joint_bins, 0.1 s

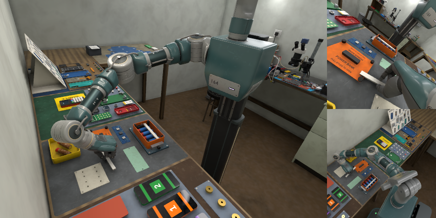R joints 77 26 -101 52 -67 105 38, 526 -188 19, -8 -5 -100, -98 20 7, 0, tips 15 36 124, 16 57 125, 6 44 66, -10 40 59, -21 39 53. Torso joints 741. Base. Camera 792 326 591, -64 -57 -52, -70 71 8

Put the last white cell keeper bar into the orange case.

131 134 130 138 131 130 133 0 128 128 128 128 128 128 128 128 126 128 128 128 128 129 127 128 128 128 128
